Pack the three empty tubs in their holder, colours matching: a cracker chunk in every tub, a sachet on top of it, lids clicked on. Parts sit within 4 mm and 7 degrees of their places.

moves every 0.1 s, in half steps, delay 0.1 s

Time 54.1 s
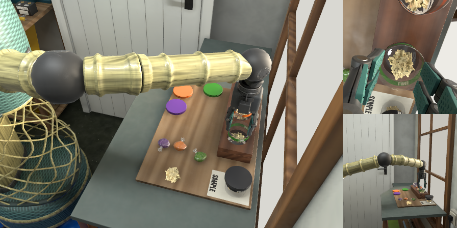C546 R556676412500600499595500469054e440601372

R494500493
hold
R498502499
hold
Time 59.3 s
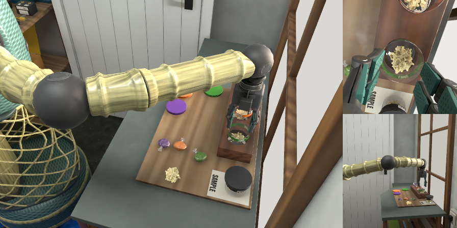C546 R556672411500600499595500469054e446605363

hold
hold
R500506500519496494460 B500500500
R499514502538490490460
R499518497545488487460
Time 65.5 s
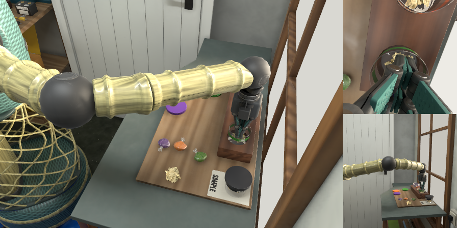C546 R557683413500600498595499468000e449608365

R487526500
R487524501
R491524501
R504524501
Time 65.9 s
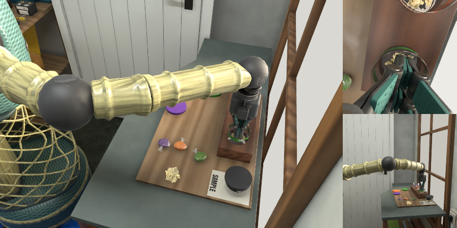C546 R556683413502600498595498469000e448608364

R513524500
R513524499
R507524498
R501526498
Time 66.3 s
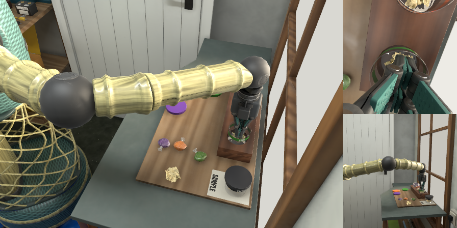C546 R557683413501600498595499468000e449608365

R494526498
R496524499
hold
hold
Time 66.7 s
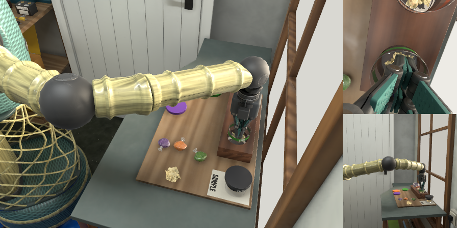C546 R557683413501600498595498468000e448608364

R494524500
R489524500
R489524500
R494524500
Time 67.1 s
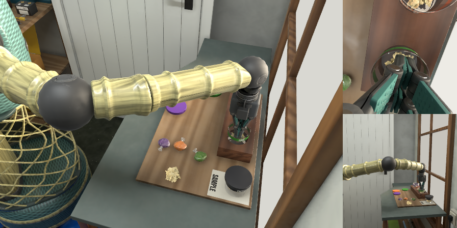C546 R556683413502600498595498469000e448608364

R503524499
R511524500
R511524498
R507524498
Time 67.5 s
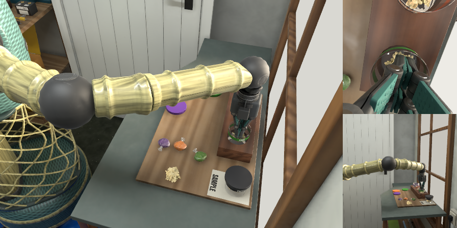C546 R557683413501600498595499468000e448608365

R501524498
R496524499
R496524499
hold
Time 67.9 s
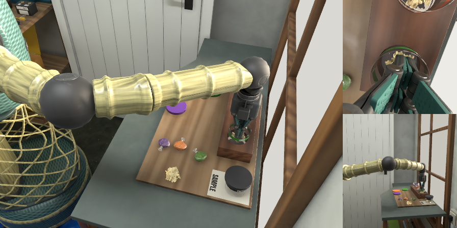C546 R557683413501600498595499468000e448608365

hold
R498502499
R498478499
R498448499
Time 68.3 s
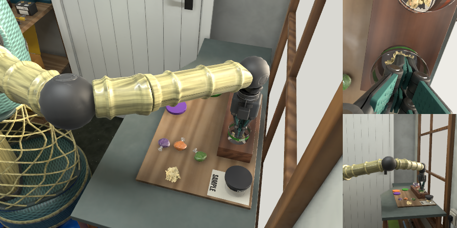C546 R557682413500600498595499468000e448608364

R497428501
R497452501
R500486500
hold
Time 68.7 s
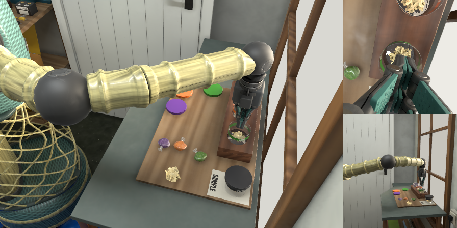C546 R557671413501600499595499469000e447605364

hold
hold
hold
R499502502
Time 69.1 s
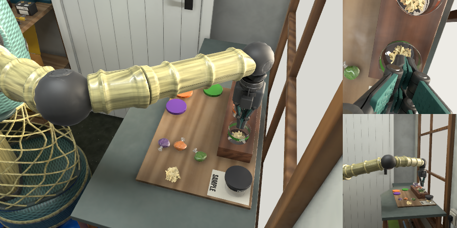C546 R557671413500600499595499469000e447604364

hold
hold
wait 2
R500502500500500500540
R500500500500500500540
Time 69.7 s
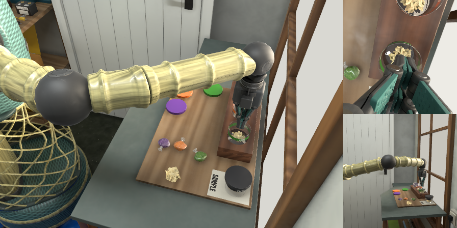C546 R557671413500600499595499468000e447604364

R500500500500500500540
R500502500500500500531
hold
R497502501
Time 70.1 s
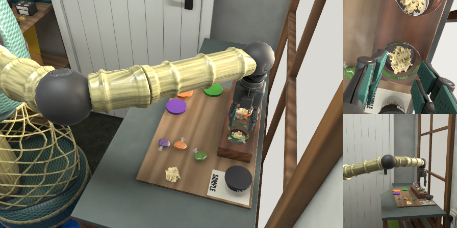C546 R557671413500600499595500468053e447604364

hold
hold
hold
R500512500500474500460
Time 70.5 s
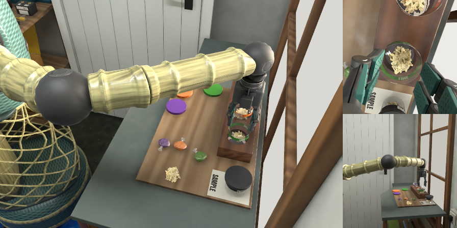C546 R557671413500600499595500468055e447604364

R502522501502446501460
R502528501502436501460
R500526500500440500464
R498526499500464500500
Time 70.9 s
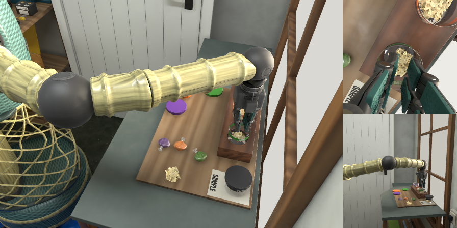C546 R557676413500600500600500505015e447606364

R498528499500488500500
R500528496
R500524494
R500518494
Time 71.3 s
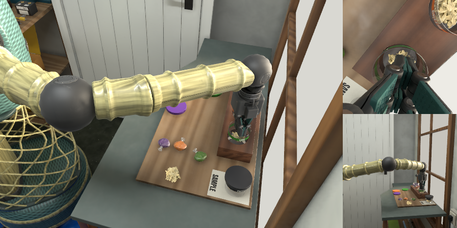C546 R557681413500600500599500516000e448608364

R501514498
R499510504
R497508508
R498508510
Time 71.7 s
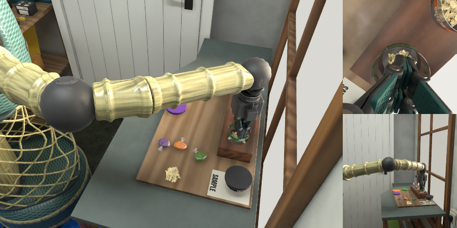C546 R557683412500600500599500516000e448609364

R498508512500494500500
R497510509500468500500
R497512503502440501500
R496512499502436501500
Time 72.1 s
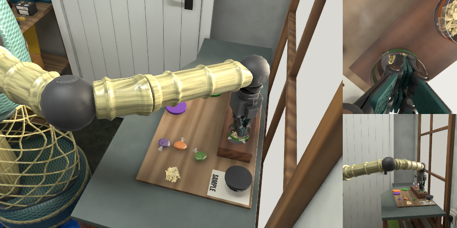C546 R557682414500600499595500532000e448609364

R498512499502452501500
R501512503502500501500
R503510503502550501500
R505510504500582500500
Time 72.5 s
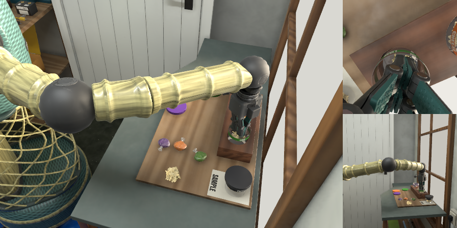C546 R556683414500600500589500546000e448610364

R506510502501596498500
R506508502503594499500
R502504501503574499500
R499498502500514500500
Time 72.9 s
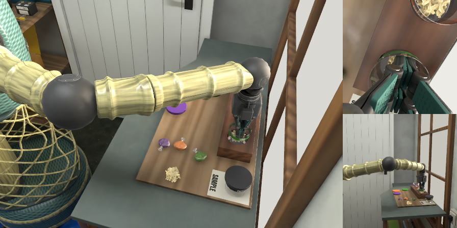C546 R557684414500600500598500481000e449608365

R497498501500452500500
R497502501500416500500
R494502498500404500500
R494502498500408500500
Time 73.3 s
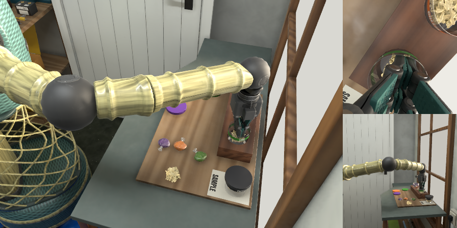C546 R557684414500600500598500518000e449609365

R496502499500428500500
R500502500500486500500
R503502499500546500500
R503504499500578500500e500502500
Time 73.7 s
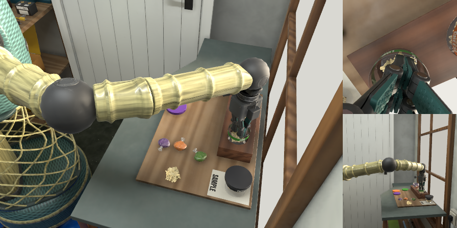C546 R557684414500600500589500546000e448610364

R501504496500584500500
R500506494500564500500
R500506496500534500500
R499506497501490498500
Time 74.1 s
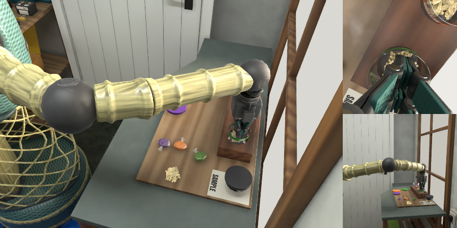C546 R557685413500600500600500496000e448610364

R501506496501454498500
R501504498500442500500
R499504502500452500500
R499504504500490500500
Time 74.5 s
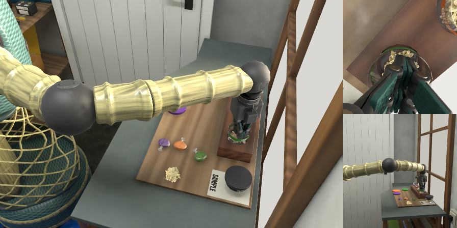C546 R557685412500600500597500526000e448611363

R499504504500526500500
R499504502500528500500
R499504502
hold
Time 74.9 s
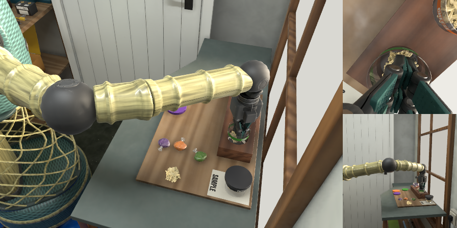C546 R557685413500600500599500516000e448611363

hold
R499490502
R499474502500504500500
R497458501500526500500
R498452499500546500500
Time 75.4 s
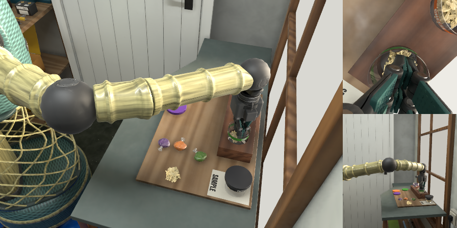C546 R557683413500600500599500515000e448610364

R500470500500536500500
hold
hold
R498502499
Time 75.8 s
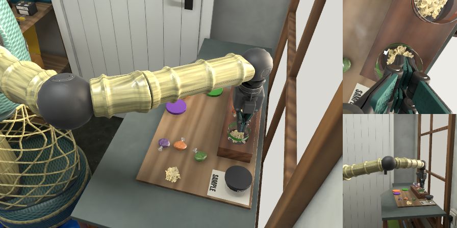C546 R557676413500600500600500492000e447607364

R498500499500500500500
hold
hold
hold
R498500499
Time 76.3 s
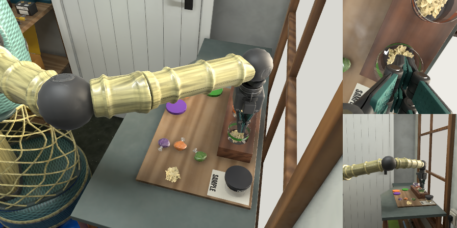C546 R557676413500600500600500492000e447607364

hold
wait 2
R500498500500526500540
R500496500500550500540
R500496500500538500540
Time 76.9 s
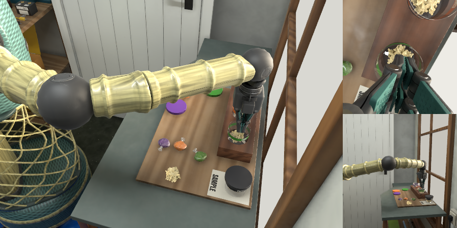C546 R557676413500600500598500479008e447607364

R498500499500514500536
hold
hold
hold
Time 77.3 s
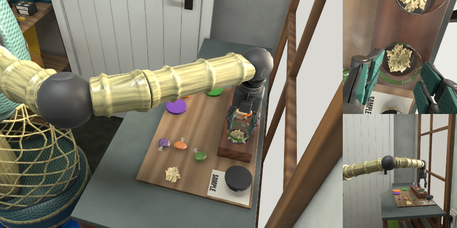C546 R557675413500600500595500468055e447606364

hold
R489486494500498500506
R474474484500494500500
R445476469500490500500
R422490457500488500500
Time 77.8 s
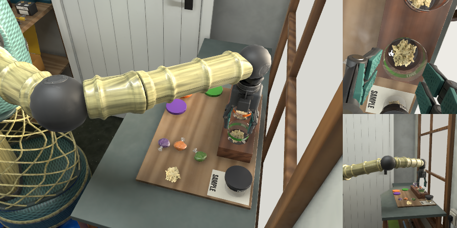C546 R553672410500600500596500471061e445606361

R410504448500484500500
R407512447502482501500
R407516447501482503500
R407520447499484502500
